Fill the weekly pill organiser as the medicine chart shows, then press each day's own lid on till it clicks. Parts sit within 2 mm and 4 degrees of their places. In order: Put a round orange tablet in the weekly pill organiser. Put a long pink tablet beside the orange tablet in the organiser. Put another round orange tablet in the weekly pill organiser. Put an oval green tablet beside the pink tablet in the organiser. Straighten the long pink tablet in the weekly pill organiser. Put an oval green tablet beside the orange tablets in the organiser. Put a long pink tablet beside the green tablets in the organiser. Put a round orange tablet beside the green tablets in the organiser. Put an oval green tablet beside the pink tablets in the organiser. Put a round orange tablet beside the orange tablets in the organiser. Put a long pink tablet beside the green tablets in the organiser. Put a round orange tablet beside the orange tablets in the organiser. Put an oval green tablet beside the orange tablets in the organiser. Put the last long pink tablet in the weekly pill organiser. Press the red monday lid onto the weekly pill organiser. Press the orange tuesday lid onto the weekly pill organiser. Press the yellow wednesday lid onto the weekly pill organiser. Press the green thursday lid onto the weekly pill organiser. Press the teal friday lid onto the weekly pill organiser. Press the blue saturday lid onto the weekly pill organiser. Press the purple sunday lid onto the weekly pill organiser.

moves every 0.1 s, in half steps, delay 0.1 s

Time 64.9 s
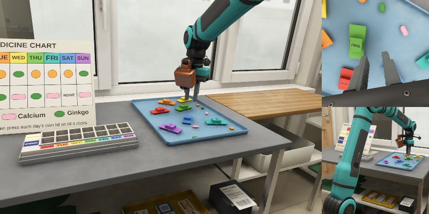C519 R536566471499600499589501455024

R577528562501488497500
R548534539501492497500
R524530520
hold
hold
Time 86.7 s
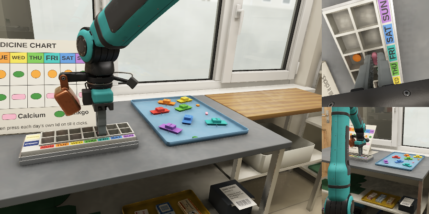C519 R461570396500600500538500407009

hold
R503498499500500500506
hold
hold
hold
R508490507500500500513
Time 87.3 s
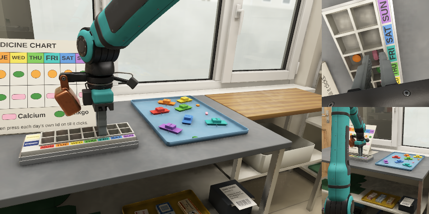C519 R461570396500600500538500407015

R518478518
R540470545
R567472575
R590480602
R609490620
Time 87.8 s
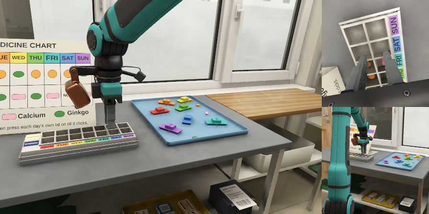C519 R469567405500600500538500407028

R616494628
R619496631
R618496633
R619498633
R619498633
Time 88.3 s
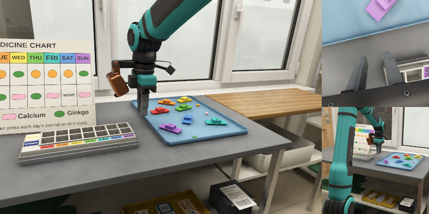C519 R489566428499600499538500407028

R619498633
R618498633
R619498633
R619498633
R619498633
